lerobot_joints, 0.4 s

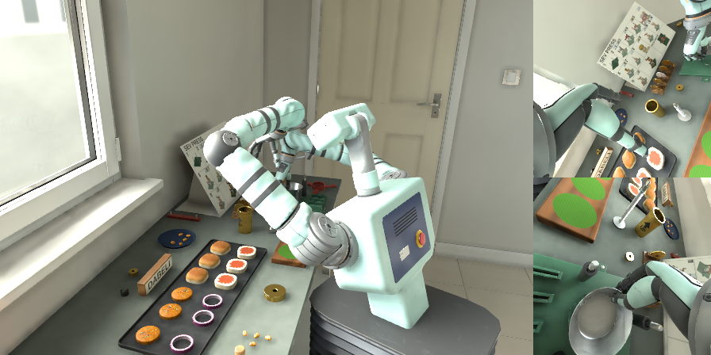R joints 86 66 -48 84 136 -110 -12, 593 -260 868, -3 -30 -95, 8 95 -31, 0, tips 12 34 104, 17 44 105, 3 44 105. L joints 146 53 -77 108 133 -114 125, 468 15 1087, 0 0 -100, -100 0 0, 81, tips 13 10 103, 18 -89 104, 3 -90 105. Torso joints 107. Base. Camera -367 996 1531, 60 -71 -36, -76 -65 1
{"right_j1.pos": 86.1, "right_j2.pos": 66.1, "right_j3.pos": -48.1, "right_j4.pos": 83.6, "right_j5.pos": 136.2, "right_j6.pos": -110.4, "right_j7.pos": -12.1, "right_grip.pos": 0, "right_thumb_x.pos": 12.3, "right_thumb_y.pos": 33.6, "right_thumb_z.pos": 104.1, "right_index_x.pos": 16.9, "right_index_y.pos": 44.2, "right_index_z.pos": 104.8, "right_middle_x.pos": 2.8, "right_middle_y.pos": 44.4, "right_middle_z.pos": 104.9, "left_j1.pos": 145.5, "left_j2.pos": 53.0, "left_j3.pos": -76.5, "left_j4.pos": 108.1, "left_j5.pos": 133.4, "left_j6.pos": -114.3, "left_j7.pos": 124.9, "left_grip.pos": 100, "left_thumb_x.pos": 12.7, "left_thumb_y.pos": 10.3, "left_thumb_z.pos": 103.3, "left_index_x.pos": 17.8, "left_index_y.pos": -89.0, "left_index_z.pos": 104.3, "left_middle_x.pos": 3.4, "left_middle_y.pos": -89.5, "left_middle_z.pos": 105.2, "t1.pos": 106.8, "forward.pos": 0.0, "left.pos": 0.0, "turn_left.pos": 0.0}

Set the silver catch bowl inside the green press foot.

{"right_j1.pos": 85.0, "right_j2.pos": 65.8, "right_j3.pos": -48.5, "right_j4.pos": 84.0, "right_j5.pos": 134.5, "right_j6.pos": -109.8, "right_j7.pos": -12.4, "right_grip.pos": 0, "right_thumb_x.pos": 12.4, "right_thumb_y.pos": 48.6, "right_thumb_z.pos": 98.1, "right_index_x.pos": 16.4, "right_index_y.pos": 34.7, "right_index_z.pos": 100.4, "right_middle_x.pos": 3.3, "right_middle_y.pos": 39.8, "right_middle_z.pos": 102.8, "left_j1.pos": 145.5, "left_j2.pos": 53.0, "left_j3.pos": -76.5, "left_j4.pos": 108.1, "left_j5.pos": 133.4, "left_j6.pos": -114.3, "left_j7.pos": 124.9, "left_grip.pos": 100, "left_thumb_x.pos": 12.7, "left_thumb_y.pos": 10.3, "left_thumb_z.pos": 103.3, "left_index_x.pos": 17.8, "left_index_y.pos": -89.0, "left_index_z.pos": 104.3, "left_middle_x.pos": 3.4, "left_middle_y.pos": -89.5, "left_middle_z.pos": 105.2, "t1.pos": 106.8, "forward.pos": 0.0, "left.pos": 0.0, "turn_left.pos": 0.0}
